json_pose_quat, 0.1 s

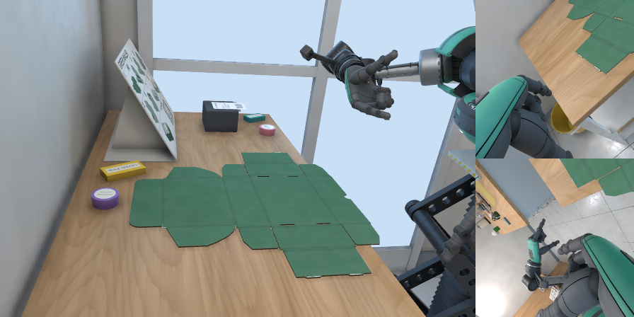R 399 157 303, -37 84 40, 5 45 -89, 72, tips 15 -12 123, 15 105 124, 6 44 74, -10 40 66, -21 39 60. L 316 444 134, 0 0 -100, -100 0 0, 72, tips 15 12 123, 15 -105 124, 6 -44 74, -10 -40 66, -21 -39 60. Base. Camera 687 891 454, -2 -91 -41, -100 -2 8
{"right": {"position": [0.399, 0.157, 0.303], "rotation": [0.832, -0.520, -0.176, 0.079], "gripper": 0.072, "thumb": [0.015, -0.012, 0.123], "index": [0.015, 0.105, 0.124], "middle": [0.006, 0.044, 0.074], "ring": [-0.010, 0.040, 0.066], "little": [-0.021, 0.039, 0.060]}, "left": {"position": [0.316, 0.444, 0.134], "rotation": [0.000, 0.707, -0.707, 0.000], "gripper": 0.072, "thumb": [0.015, 0.012, 0.123], "index": [0.015, -0.105, 0.124], "middle": [0.006, -0.044, 0.074], "ring": [-0.010, -0.040, 0.066], "little": [-0.021, -0.039, 0.060]}, "base": [0.000, 0.000, 0.000]}

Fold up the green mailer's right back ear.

{"right": {"position": [0.457, 0.125, 0.347], "rotation": [0.907, -0.402, 0.062, 0.108], "index": [0.015, 0.106, 0.124], "ring": [-0.010, 0.041, 0.066]}, "left": {"index": [0.015, -0.106, 0.124], "middle": [0.007, -0.043, 0.074]}}
